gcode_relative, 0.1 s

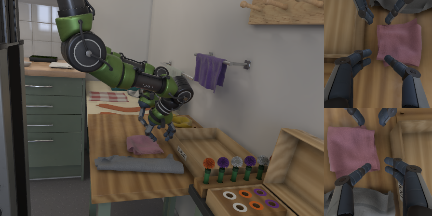R 450 -14 63, 19 41 -89, 98 0 21, 30, tips 0 -24 145, 12 23 146, -12 23 147. L 444 94 68, 17 -54 -83, -98 0 -20, 29, tips 0 24 146, 12 -23 147, -12 -23 147. Camera 199 -919 455, 25 93 -28, 97 -23 10

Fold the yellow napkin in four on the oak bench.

T1 G91 G1 X-0.9 Y0.3 Z6.2 A0.2 B-1.3 C0.5 S30.8
T2 G91 G1 X2.2 Y11.4 Z6.6 A1.8 B-2.3 C0.7 S30.4
